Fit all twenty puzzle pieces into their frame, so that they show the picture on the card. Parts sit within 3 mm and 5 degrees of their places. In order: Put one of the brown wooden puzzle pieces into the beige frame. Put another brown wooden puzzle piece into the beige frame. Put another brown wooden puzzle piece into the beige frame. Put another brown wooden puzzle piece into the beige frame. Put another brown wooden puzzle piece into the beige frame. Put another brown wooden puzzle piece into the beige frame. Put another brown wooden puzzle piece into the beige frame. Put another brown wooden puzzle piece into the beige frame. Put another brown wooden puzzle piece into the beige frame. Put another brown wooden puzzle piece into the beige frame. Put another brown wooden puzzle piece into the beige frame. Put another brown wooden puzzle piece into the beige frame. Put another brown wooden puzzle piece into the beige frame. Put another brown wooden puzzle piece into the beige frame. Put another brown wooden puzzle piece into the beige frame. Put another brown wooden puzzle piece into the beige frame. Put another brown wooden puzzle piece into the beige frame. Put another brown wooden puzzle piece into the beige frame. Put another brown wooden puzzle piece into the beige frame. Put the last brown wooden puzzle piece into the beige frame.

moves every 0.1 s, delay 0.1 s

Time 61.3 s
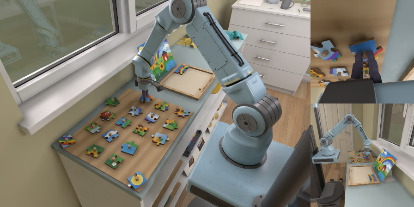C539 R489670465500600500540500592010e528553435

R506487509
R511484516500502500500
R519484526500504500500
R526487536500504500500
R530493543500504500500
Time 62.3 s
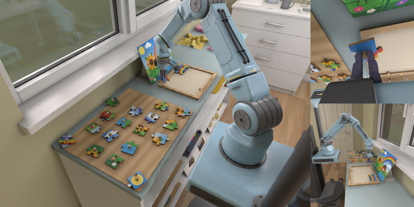C539 R514661499500600500552500586010e546554448

R532500546500505500500
R531501542500505500500
R526503535501504500500
R519506527501503500500
R511510517500502500500
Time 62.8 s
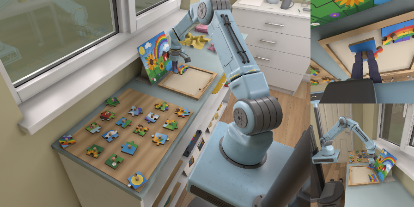C539 R530662521500600500559500581010e555563459

R506513509
R502513503
R501512500
R500509500
R500506500
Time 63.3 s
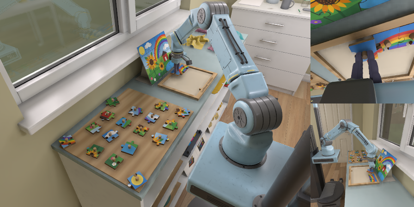C539 R532669525500600500560500580010e557569463

R500503500
hold
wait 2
R500501500
R500502499
R500503499
